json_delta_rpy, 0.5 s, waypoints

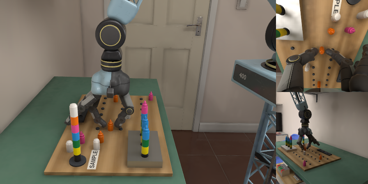R 617 -62 44, 2 -1 -100, 98 -18 2, 23, tips 0 -25 176, 30 124 157, 0 22 178, -30 124 158. Camera 679 599 425, -20 -90 -39, -98 21 3

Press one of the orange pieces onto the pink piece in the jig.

{"arm": {"position": {"x": -0.3, "y": 0.0, "z": -3.5}, "rotation": {"roll": 0.0, "pitch": -0.1, "yaw": 0.0}, "grip": 0.00, "thumb": {"thumb_x": 0.0, "thumb_y": 9.0, "thumb_z": -1.7}, "index": {"index_x": 0.0, "index_y": -4.0, "index_z": 4.0}, "middle": {"middle_x": 0.0, "middle_y": -11.1, "middle_z": -3.6}, "ring": {"ring_x": 0.0, "ring_y": -3.0, "ring_z": 3.0}}}
